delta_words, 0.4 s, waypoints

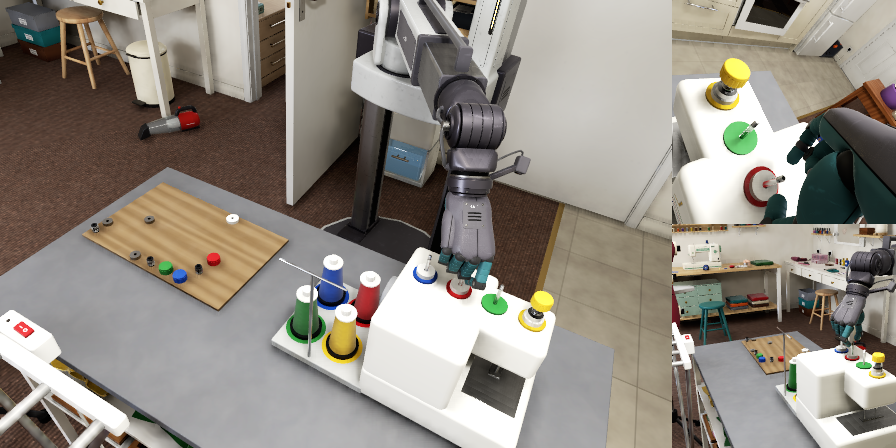R 238 539 522, -2 99 11, 3 11 -99, 14, tips 17 23 105, 17 72 105, 7 33 74, -8 29 67, -17 31 59. Base. Camera 798, 4 65 76, 100 -6 0

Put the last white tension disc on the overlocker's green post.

R left 52 up 22 away 23 cw 9 open 8t499496501i499505500m500503512r499502510l500501509 B500500500
